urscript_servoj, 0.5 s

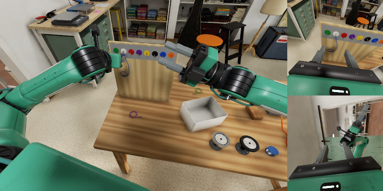R joints 82 38 -83 120 -138 -13 133, 472 82 494, -1 97 25, 4 25 -97, 44. L joints 47 57 -35 139 -153 94 61, 563 310 383, 87 15 -46, 16 -99 -1, 61. Torso joints 643. Camera 130 28 684, 65 23 -73, 33 -94 0
servoj([1.4323, 0.6642, -1.4413, 2.0918, -2.4134, -0.2336, 2.3186]) # right
rq_move(153) # right
servoj([0.8224, 1.0003, -0.6050, 2.4196, -2.6763, 1.6422, 1.0564]) # left
rq_move(115) # left
set_torso([0.643])

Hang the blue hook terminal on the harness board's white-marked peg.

servoj([0.8312, 1.0008, -0.5981, 2.4350, -2.6617, 1.6654, 1.0594]) # left
